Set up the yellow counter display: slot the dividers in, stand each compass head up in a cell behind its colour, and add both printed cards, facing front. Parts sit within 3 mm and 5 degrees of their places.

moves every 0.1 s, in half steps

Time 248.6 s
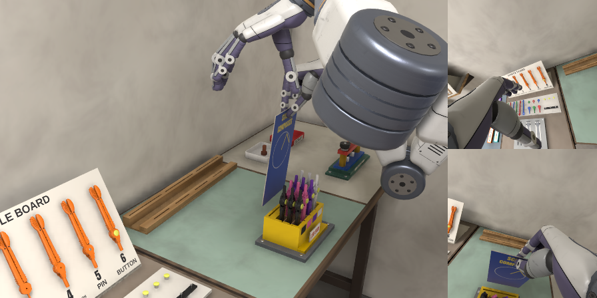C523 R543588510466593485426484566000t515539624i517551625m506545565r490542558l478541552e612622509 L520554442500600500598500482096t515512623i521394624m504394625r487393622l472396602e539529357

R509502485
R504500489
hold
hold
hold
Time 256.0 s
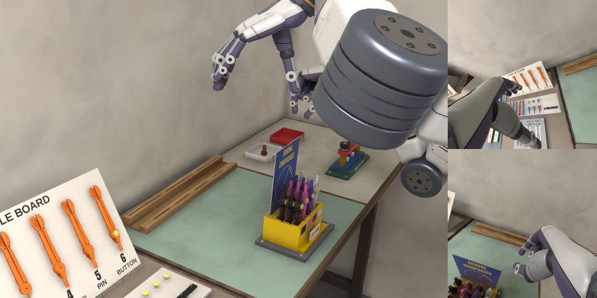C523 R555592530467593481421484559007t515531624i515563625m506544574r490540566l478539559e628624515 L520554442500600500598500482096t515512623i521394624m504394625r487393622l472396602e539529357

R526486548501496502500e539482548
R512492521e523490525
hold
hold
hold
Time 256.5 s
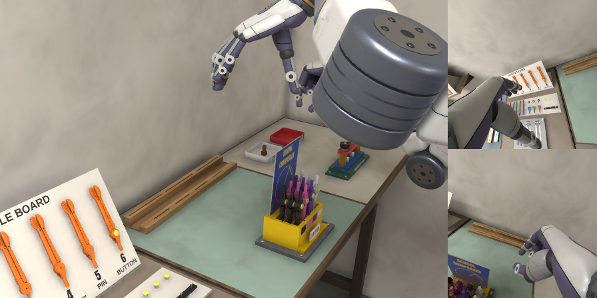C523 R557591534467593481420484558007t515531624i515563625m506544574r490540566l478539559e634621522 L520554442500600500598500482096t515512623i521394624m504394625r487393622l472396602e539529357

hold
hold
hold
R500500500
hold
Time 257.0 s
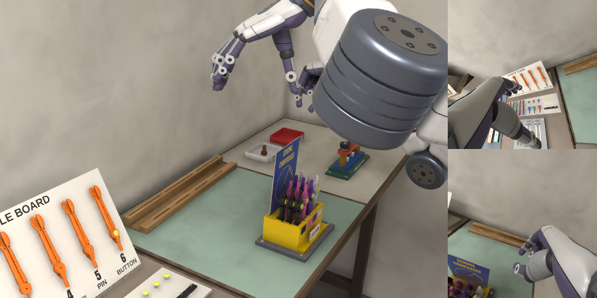C523 R557591534467593481420484558007t515531624i515563625m506544574r490540566l478539559e634621522 L520554442500600500598500482096t515512623i521394624m504394625r487393622l472396602e539529357

hold
hold
hold
hold
hold
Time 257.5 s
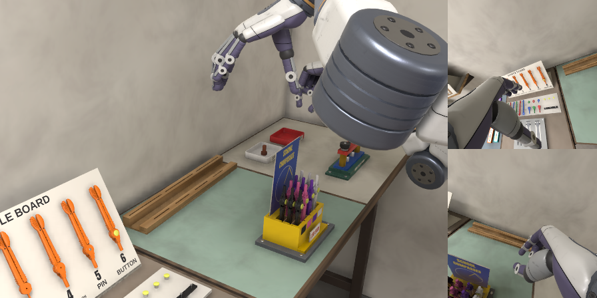C523 R557591534467593481420484558007t515531624i515563625m506544574r490540566l478539559e634621522 L520554442500600500598500482096t515512623i521394624m504394625r487393622l472396602e539529357

done
